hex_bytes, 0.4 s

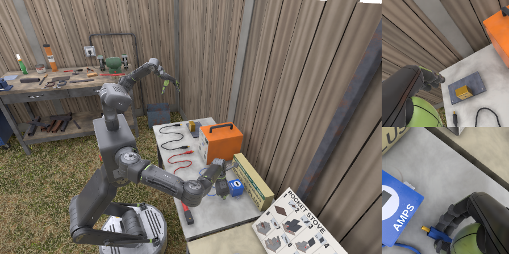R 216 1011 798, -3 92 39, 30 38 -87, 10, tips 15 34 124, 24 58 125, 6 59 125, -10 42 56, -22 42 51. L -124 599 1317, 0 100 0, -89 0 -47, 96, tips 15 12 123, 21 -106 124, 4 -106 125, -13 -107 122, -28 -104 102. Base. Camera 1047, 2 56 83, 100 -3 0

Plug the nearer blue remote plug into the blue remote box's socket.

8167D38007E481B8AAFFF800800800800800800800800800800800800800800800800800800800800800000800800800800800800800800800800800800800800800800800800
